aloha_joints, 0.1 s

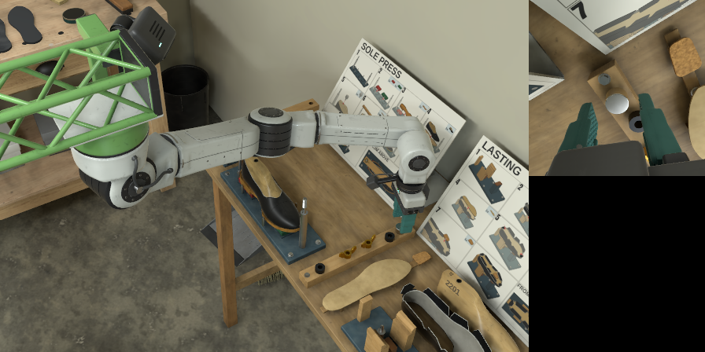R joints -14 75 81 43 -73 -85 -9, 960 -135 66, 0 0 -100, -34 -94 0, 44. Torso joints 423. Base. Camera 112 -933 1302, 36 62 -70, 87 -50 0
[-0.242, 1.302, 1.418, 0.759, -1.276, -1.476, -0.162, 0.47, 0.423, 0.000, 0.000, 0.000]

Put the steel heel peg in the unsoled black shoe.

[-0.230, 1.276, 1.416, 0.728, -1.261, -1.447, -0.145, 0.47, 0.423, 0.000, 0.000, 0.000]
